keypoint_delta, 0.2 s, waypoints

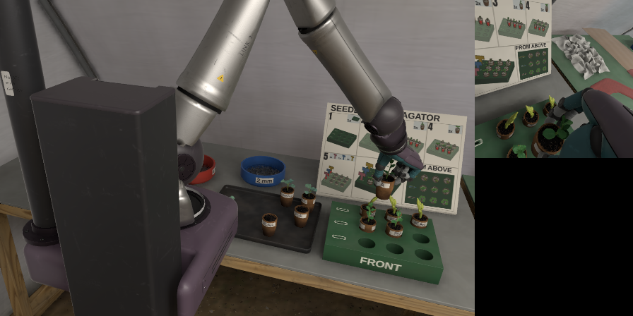R 374 453 832, -9 97 23, 93 0 36, 33, tips 15 21 124, 25 69 126, 6 69 125, -10 43 56, -22 42 51. Base. Camera 662, 1 44 90, 100 -3 0

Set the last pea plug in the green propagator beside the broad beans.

R578515489513500504486500495t502515497i498491498m500494498r500499501l500500500 B500500500
